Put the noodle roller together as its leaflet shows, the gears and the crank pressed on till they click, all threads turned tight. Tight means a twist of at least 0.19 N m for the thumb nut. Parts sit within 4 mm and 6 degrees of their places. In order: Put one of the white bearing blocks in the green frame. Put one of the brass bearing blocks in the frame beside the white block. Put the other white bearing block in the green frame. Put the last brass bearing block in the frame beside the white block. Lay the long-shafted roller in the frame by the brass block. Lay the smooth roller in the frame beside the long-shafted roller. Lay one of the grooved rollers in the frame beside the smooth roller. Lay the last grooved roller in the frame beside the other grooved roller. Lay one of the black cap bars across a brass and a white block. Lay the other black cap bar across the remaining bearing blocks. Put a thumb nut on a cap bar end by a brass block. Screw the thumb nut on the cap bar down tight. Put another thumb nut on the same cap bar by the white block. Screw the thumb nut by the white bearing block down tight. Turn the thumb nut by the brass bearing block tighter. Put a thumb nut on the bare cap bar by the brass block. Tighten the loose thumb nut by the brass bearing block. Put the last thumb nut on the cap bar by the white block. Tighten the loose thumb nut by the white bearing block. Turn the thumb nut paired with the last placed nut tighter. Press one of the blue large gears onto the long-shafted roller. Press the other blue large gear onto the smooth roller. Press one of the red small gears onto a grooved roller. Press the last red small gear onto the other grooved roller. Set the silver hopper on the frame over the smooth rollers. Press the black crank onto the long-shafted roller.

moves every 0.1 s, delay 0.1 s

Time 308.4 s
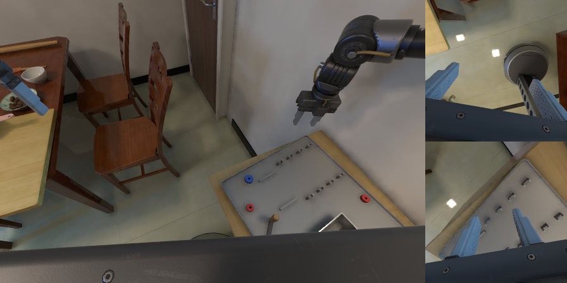C556 R580627355500600500600500491050e623537314 L393573318500600500599500489110e363498268 E497556

R502500499 L501499500 B500500540
B500500532
B500500524
L502500501 B500500515
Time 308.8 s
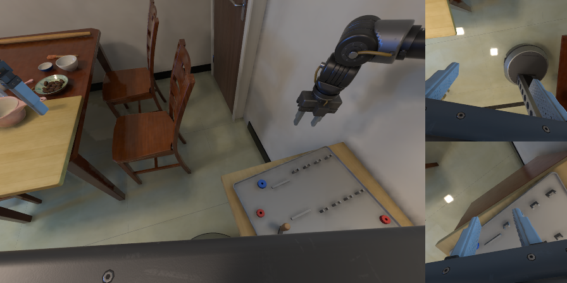C556 R580627355500600500600500491050e622537315 L393573318500600500599500489110e363497266 E497556

R502500500 B500500507
B493500510
B479500525
R499499498 B466499541
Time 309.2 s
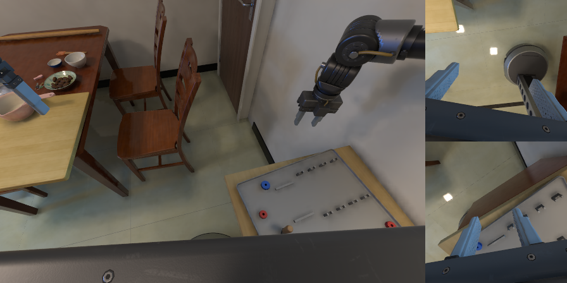C556 R581628354500600500600500491050e622537314 L393573318500600499599500489110e362497266 E497556

R497495493 L497498491 B461498548
R496495494 L496498492 B464499544
B477499526
hold
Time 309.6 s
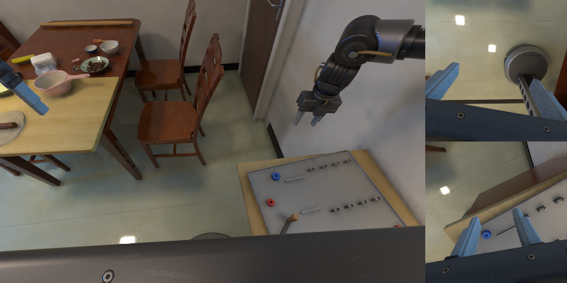C556 R581626356501600501600499491050e623537319 L393572319501600501599499489110e364498271 E497556

R506507508 L507502512
hold
hold
hold
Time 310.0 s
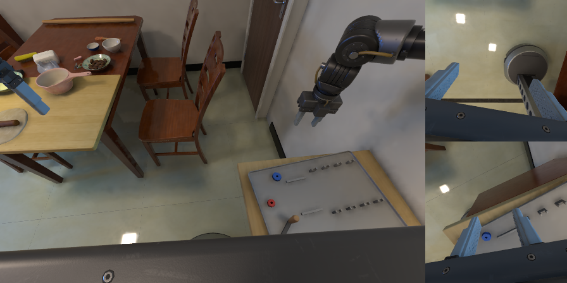C557 R580628354500600500600500491050e620537313 L393573318500600499599500489110e361497263 E497556

hold
hold
hold
hold
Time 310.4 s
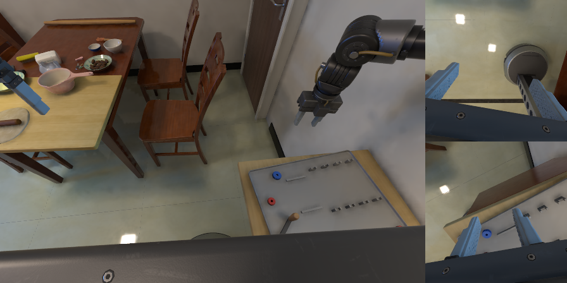C556 R581627355500600501600500491050e622537316 L393573319500600500599500489110e362497266 E497556

R500500500
hold
R497501495500499500500
R495507491500498500500
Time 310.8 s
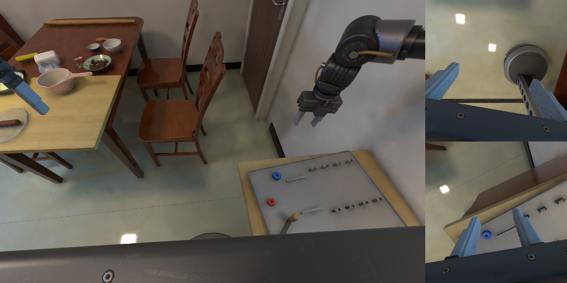C556 R581627355500600500600500491050e622537316 L393573319500600500599500489110e362497266 E497556

R491514484500495500500
R485521475500492500500
R479526465500490500500
R475530458500488500500
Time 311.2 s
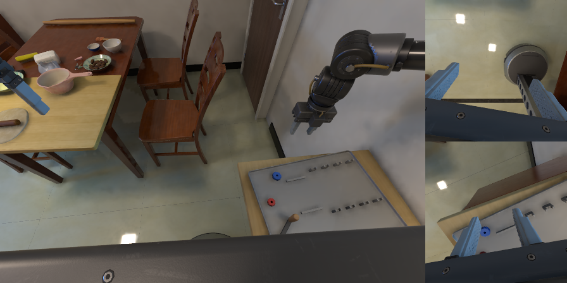C556 R576634347500600500600500500050e622540315 L393573319500600500599500489110e362497265 E497556

R474532456500488500500
R473534456500488500500e488521511
R476534461500489500500
R481532469500491500500
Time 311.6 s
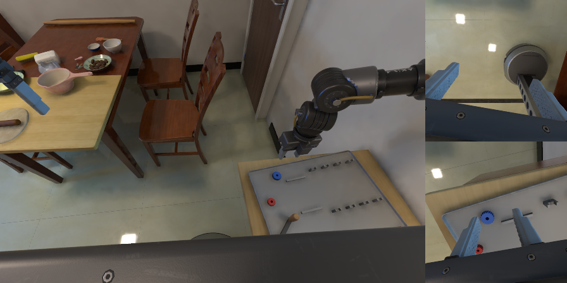C556 R566647330501600501599499516050e619548319 L393572319500600500599500489110e362497266 E497556

R487529478499493500500
R494523489
R499515496
R500507500
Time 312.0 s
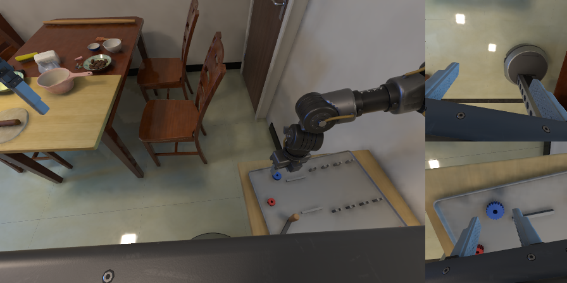C556 R561657322501600500597499524050e614557322 L393572319500600500599500489110e362497265 E497556

R500502500
hold
hold
R499504499500500501500
